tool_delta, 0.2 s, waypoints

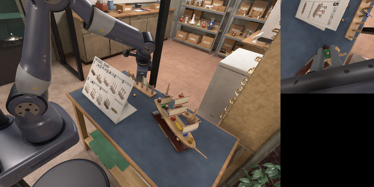R 32 418 663, -3 94 34, 2 -34 94, 17. Base. Camera 1506, 5 62 78, 100 -8 0

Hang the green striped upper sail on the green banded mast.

R462503497498505537483 B500500500
